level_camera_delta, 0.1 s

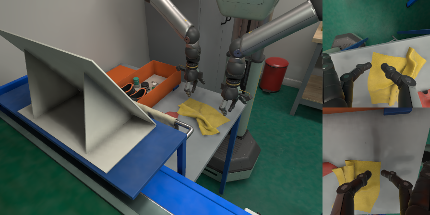R 127 657 975, 0 100 0, 58 0 82, 21, tips 0 -20 145, 23 103 129, 0 19 147, -23 102 130. L 279 654 799, -1 100 1, -78 0 -63, 21, tips 0 20 145, 23 -102 130, 0 -18 147, -23 -103 129. Base. Camera 711, -3 61 79, 100 5 0

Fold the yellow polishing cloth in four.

R500507500500505500501t500500500i500499500m500500500r500500500 L501508498500503500501t500500500i500498499m500500500r500501500 B500500500
